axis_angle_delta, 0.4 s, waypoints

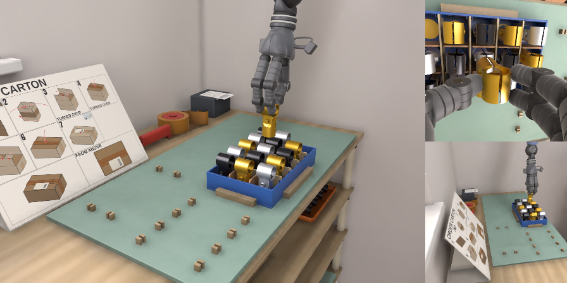R 178 -737 200, 24 3 -97, 96 12 24, 28, tips 0 -25 176, 15 25 178, -15 25 178. Base. Camera 949 -264 470, -70 -60 -38, -65 76 -1

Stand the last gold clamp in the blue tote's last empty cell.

position: -9.2 3.1 -1.5; rotation: 0.06 0.78 -0.62 0.8; gripper: 1.3; thumb: 0.0 1.3 -0.5; index: 0.0 -1.0 -0.4; middle: 0.0 -1.0 -0.3
